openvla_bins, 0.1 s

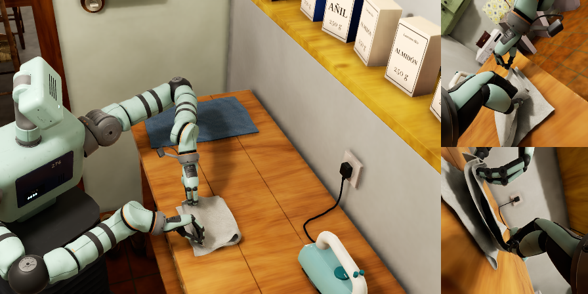R -63 259 1367, 56 74 36, 81 -59 -4, 0, tips 11 37 104, 18 45 106, 4 43 105. L -93 161 1474, -3 81 58, -32 -56 76, 2, tips 14 -35 102, 17 -49 105, 4 -49 105. Camera 1924, 4 -81 -59

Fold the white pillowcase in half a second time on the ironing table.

128 128 128 128 128 128 0 128 128 128 128 128 128 128 128 128 128 128 128 128 128 128 0 128 128 128 128 128 128 128 128 128
